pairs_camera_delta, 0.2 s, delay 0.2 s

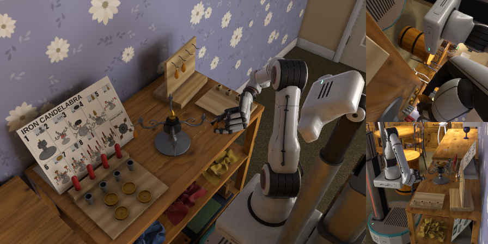R 146 19 1456, -93 36 6, 28 80 -53, 5, tips 22 48 176, 23 84 179, 9 64 89, -14 61 80, -31 59 72. Base. Camera 1154, 1 -69 -72

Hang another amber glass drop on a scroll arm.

position x=-6 y=+3 z=+4 rotation rx=-3.6 ry=-2.4 rz=-5.2 grip=-5 thumb thumb_x=+0 thumb_y=+8 thumb_z=-3 index index_x=+1 index_y=-9 index_z=-3 middle middle_x=+0 middle_y=+0 middle_z=+0 ring ring_x=+0 ring_y=+0 ring_z=+0 little little_x=+1 little_y=+0 little_z=+0
